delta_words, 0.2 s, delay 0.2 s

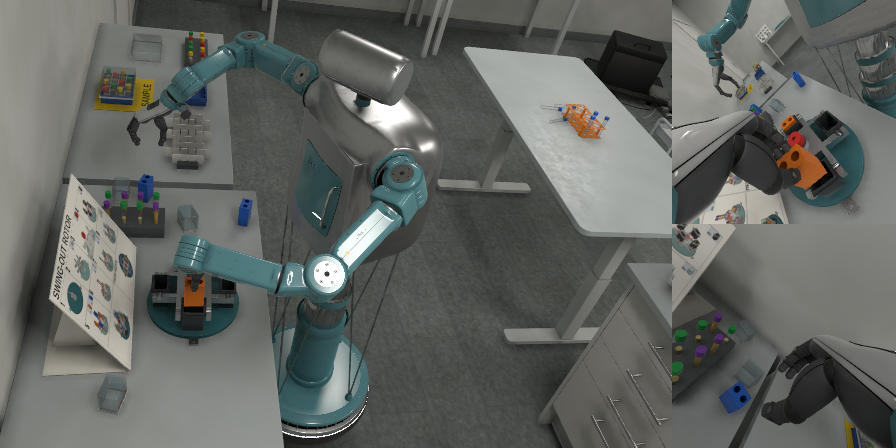R -354 1126 1585, 0 100 0, -99 0 -12, 50, tips 15 14 125, 21 79 126, 4 79 125. L -138 1151 1077, -1 100 1, 17 1 -98, 25, tips 15 -28 124, 21 -67 125, 4 -68 125. Base. Camera 1329, 12 64 76, 98 -18 0

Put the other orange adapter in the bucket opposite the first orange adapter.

R right 0 close 1t500500500i500500500m500500500 L right 1 down 12 away 1 cw 1 close 15t503473490i499518494m500509497 B500500500
